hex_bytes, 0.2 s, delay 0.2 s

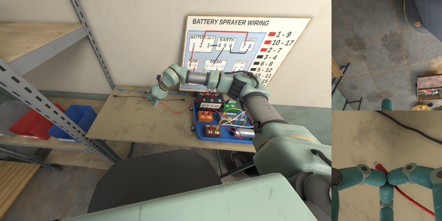R -86 479 476, -50 85 16, 81 53 -27, 4, tips 0 -10 131, 9 4 132, -8 5 132. L -410 204 49, 0 100 0, 99 0 17, 142, tips 0 82 147, 71 -41 147, -71 -41 147. Base. Head -10 50. Camera 529, 0 77 64, 100 0 0

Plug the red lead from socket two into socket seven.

80F7F278F7F4805894FFF8008008008008008008087F1802800800800800800800000800800800800800800800800800800800800800800
